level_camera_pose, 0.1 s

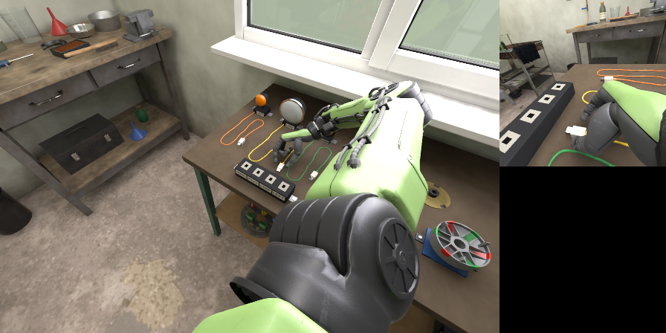R 113 567 498, -34 75 -57, -86 0 51, 18, tips 15 24 124, 15 70 125, 7 43 75, -10 40 66. Base. Head -54 50. Camera 591, 0 76 64, 100 0 0
R528642375466575443414500551018t500500500i500500500m500500500r500500500 B500500500 E500500

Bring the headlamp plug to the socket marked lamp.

R528644375467577445414500551017i499500500
